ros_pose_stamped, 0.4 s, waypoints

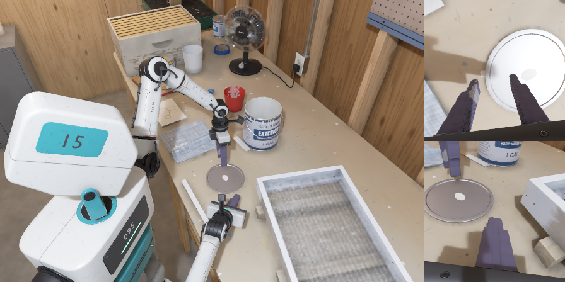R 335 383 49, 0 88 -47, 100 0 0, 0. L 212 564 45, 7 -9 -99, 57 -82 11, 50. Camera 535 -341 1057, -27 68 -68, 94 35 -3
right_pose: {position: {x: 0.3348, y: 0.3828, z: 0.0488}, orientation: {x: -0.607, y: -0.607, z: -0.364, w: 0.362}}
right_gripper: {position: 0.0000}
left_pose: {position: {x: 0.2118, y: 0.5637, z: 0.0446}, orientation: {x: 0.953, y: 0.298, z: 0.019, w: 0.051}}
left_gripper: {position: 0.0499}

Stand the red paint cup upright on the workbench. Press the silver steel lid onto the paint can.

right_pose: {position: {x: 0.3349, y: 0.3851, z: 0.0125}, orientation: {x: -0.607, y: -0.606, z: -0.364, w: 0.362}}
left_pose: {position: {x: 0.2139, y: 0.5626, z: 0.0110}, orientation: {x: 0.953, y: 0.298, z: 0.019, w: 0.051}}
